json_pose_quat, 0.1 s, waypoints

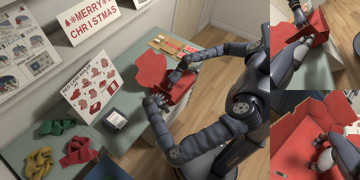R 473 -121 879, 15 -1 -99, 18 98 2, 50, tips 14 15 124, 23 80 125, 6 80 125, -10 41 65, -21 40 59. L 477 151 947, 0 -1 -100, -1 100 -1, 30, tips 55 -104 74, 27 -143 96, 4 -154 102, -18 -145 97, -40 -120 88. Base. Camera 268 817 2033, 29 -53 -79, -88 -48 0
{"right": {"position": [0.473, -0.121, 0.879], "rotation": [0.075, 0.093, 0.993, 0.004], "gripper": 0.050, "thumb": [0.014, 0.015, 0.124], "index": [0.023, 0.080, 0.125], "middle": [0.006, 0.080, 0.125], "ring": [-0.010, 0.041, 0.065], "little": [-0.021, 0.040, 0.059]}, "left": {"position": [0.477, 0.151, 0.947], "rotation": [0.000, -0.005, 1.000, -0.007], "gripper": 0.030, "thumb": [0.055, -0.104, 0.074], "index": [0.027, -0.143, 0.096], "middle": [0.004, -0.154, 0.102], "ring": [-0.018, -0.145, 0.097], "little": [-0.040, -0.120, 0.088]}, "base": [0.000, 0.000, 0.000]}

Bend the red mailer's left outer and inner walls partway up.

{"right": {"position": [0.473, -0.121, 0.878], "rotation": [0.075, 0.093, 0.993, 0.005], "gripper": 0.077, "thumb": [0.014, -0.005, 0.125], "index": [0.023, 0.097, 0.127], "middle": [0.006, 0.099, 0.126], "ring": [-0.010, 0.041, 0.066]}, "left": {"position": [0.475, 0.182, 0.913], "rotation": [0.002, -0.031, 0.998, -0.055], "thumb": [0.056, -0.103, 0.074], "index": [0.026, -0.144, 0.096], "middle": [0.005, -0.155, 0.101], "little": [-0.040, -0.123, 0.085]}}
